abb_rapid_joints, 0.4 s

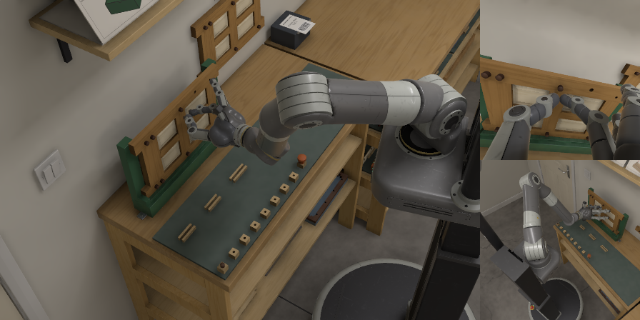R joints -47 59 -37 127 56 -70 123, 694 -19 265, 93 -34 -17, -31 -93 18, 0, tips 0 -13 176, 30 113 167, 0 9 178, -30 112 166. Torso joints 954. Base. Camera 112 1133 1505, 24 -62 -75, -95 -31 -5
MoveAbsJ [-46.9,59.2,-36.7,126.9,56.4,-69.9,123.3], vmax, fine, tool0;
g_MoveTo 0.0;
Set_thumb [0.0,-13.0,175.7];
Set_index [30.3,112.6,166.6];
Set_middle [0.0,9.4,178.0];
Set_ring [-30.3,112.0,166.3];
Set_torso [953.6];
Set_base [0.0,0.0,0.0];

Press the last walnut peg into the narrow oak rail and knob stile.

MoveAbsJ [-49.0,46.0,-34.4,136.8,43.8,-59.7,120.1], vmax, fine, tool0;
g_MoveTo 23.7;
Set_thumb [0.0,-24.6,175.8];
Set_index [30.3,123.9,157.5];
Set_middle [0.0,22.2,177.9];
Set_ring [-30.3,123.9,157.3];
